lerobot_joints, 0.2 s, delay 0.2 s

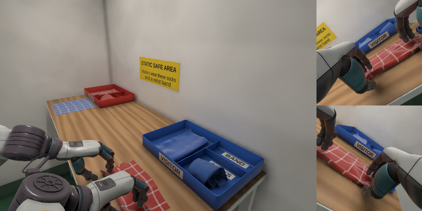R joints 38 48 -89 130 -25 -78 90, 420 -77 34, 33 3 -94, 94 8 33, 35, tips 22 30 153, 30 86 155, 6 86 154. L joints -14 29 -31 132 -26 -56 48, 400 101 35, 34 -2 -94, -94 6 -34, 35, tips 22 -30 153, 30 -86 154, 6 -86 155. Torso joints 571. Base. Camera 283 -411 477, 54 76 -36, 82 -58 1
{"right_j1.pos": 37.6, "right_j2.pos": 48.4, "right_j3.pos": -88.9, "right_j4.pos": 129.8, "right_j5.pos": -24.6, "right_j6.pos": -77.8, "right_j7.pos": 90.3, "right_grip.pos": 29, "right_thumb_x.pos": 21.7, "right_thumb_y.pos": 30.4, "right_thumb_z.pos": 153.1, "right_index_x.pos": 29.6, "right_index_y.pos": 85.8, "right_index_z.pos": 154.8, "right_middle_x.pos": 6.0, "right_middle_y.pos": 85.7, "right_middle_z.pos": 154.4, "left_j1.pos": -13.6, "left_j2.pos": 28.7, "left_j3.pos": -31.4, "left_j4.pos": 131.9, "left_j5.pos": -26.5, "left_j6.pos": -55.9, "left_j7.pos": 47.5, "left_grip.pos": 30, "left_thumb_x.pos": 21.5, "left_thumb_y.pos": -30.1, "left_thumb_z.pos": 153.1, "left_index_x.pos": 29.9, "left_index_y.pos": -85.7, "left_index_z.pos": 154.4, "left_middle_x.pos": 5.9, "left_middle_y.pos": -86.0, "left_middle_z.pos": 154.7, "t1.pos": 570.8, "forward.pos": 0.0, "left.pos": 0.0, "turn_left.pos": 0.0}

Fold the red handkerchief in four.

{"right_j1.pos": 37.5, "right_j2.pos": 48.7, "right_j3.pos": -89.0, "right_j4.pos": 130.1, "right_j5.pos": -24.7, "right_j6.pos": -77.5, "right_j7.pos": 90.1, "right_grip.pos": 29, "right_thumb_x.pos": 21.8, "right_thumb_y.pos": 29.8, "right_thumb_z.pos": 153.5, "right_index_x.pos": 29.6, "right_index_y.pos": 85.7, "right_index_z.pos": 154.8, "right_middle_x.pos": 5.9, "right_middle_y.pos": 86.0, "right_middle_z.pos": 154.3, "left_j1.pos": -13.9, "left_j2.pos": 28.8, "left_j3.pos": -31.4, "left_j4.pos": 132.2, "left_j5.pos": -26.6, "left_j6.pos": -56.0, "left_j7.pos": 47.6, "left_grip.pos": 30, "left_thumb_x.pos": 21.3, "left_thumb_y.pos": -29.4, "left_thumb_z.pos": 153.5, "left_index_x.pos": 29.9, "left_index_y.pos": -85.8, "left_index_z.pos": 154.4, "left_middle_x.pos": 6.0, "left_middle_y.pos": -86.7, "left_middle_z.pos": 155.1, "t1.pos": 570.8, "forward.pos": 0.0, "left.pos": 0.2, "turn_left.pos": 0.0}
